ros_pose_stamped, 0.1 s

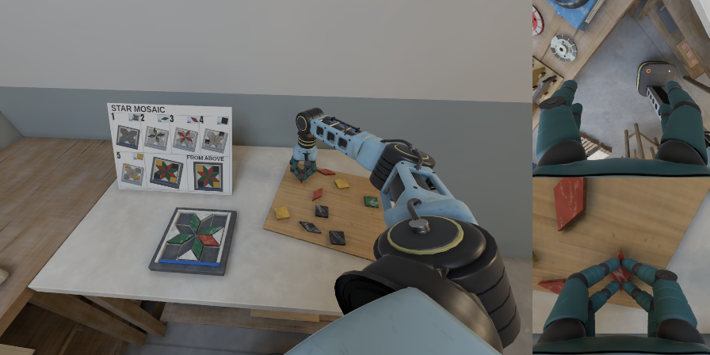R 485 -535 891, 0 0 -100, 69 73 0, 2, tips 19 -9 130, 19 9 130, -19 9 130, -19 -10 130. L 352 441 1158, 0 0 -100, 0 -100 0, 112, tips 19 66 131, 19 -66 131, -19 -66 131, -19 66 131. Base. Head -40 44. Camera 115 -52 1442, 55 -46 -70, -64 -77 0
right_pose: {position: {x: 0.4845, y: -0.5350, z: 0.8907}, orientation: {x: -0.370, y: -0.929, z: 0.000, w: 0.001}}
right_gripper: {position: 0.0019}
right_thumb: {thumb_x: 0.0185, thumb_y: -0.0094, thumb_z: 0.1300}
right_index: {index_x: 0.0186, index_y: 0.0088, index_z: 0.1299}
right_middle: {middle_x: -0.0186, middle_y: 0.0094, middle_z: 0.1297}
right_ring: {ring_x: -0.0186, ring_y: -0.0101, ring_z: 0.1300}
left_pose: {position: {x: 0.3523, y: 0.4411, z: 1.1583}, orientation: {x: 1.000, y: 0.000, z: -0.001, w: 0.000}}
left_gripper: {position: 0.1117}
left_thumb: {thumb_x: 0.0186, thumb_y: 0.0661, thumb_z: 0.1310}
left_index: {index_x: 0.0186, index_y: -0.0661, index_z: 0.1310}
left_middle: {middle_x: -0.0186, middle_y: -0.0661, middle_z: 0.1310}
left_ring: {ring_x: -0.0186, ring_y: 0.0661, ring_z: 0.1310}
base: {forward: 0.0000, left: 0.0000, turn_left: 0.000}
head: {pan: -0.693, tilt: 0.769}

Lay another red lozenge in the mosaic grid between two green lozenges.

right_pose: {position: {x: 0.4842, y: -0.5351, z: 0.8910}, orientation: {x: -0.370, y: -0.929, z: 0.000, w: 0.002}}
right_gripper: {position: 0.0000}
right_thumb: {thumb_x: 0.0186, thumb_y: 0.0028, thumb_z: 0.1238}
right_index: {index_x: 0.0186, index_y: -0.0102, index_z: 0.1198}
right_middle: {middle_x: -0.0186, middle_y: -0.0097, middle_z: 0.1196}
right_ring: {ring_x: -0.0186, ring_y: 0.0100, ring_z: 0.1199}
left_pose: {position: {x: 0.3527, y: 0.4407, z: 1.1585}, orientation: {x: 1.000, y: 0.000, z: -0.001, w: 0.000}}
base: {forward: 0.0000, left: 0.0001, turn_left: 0.000}
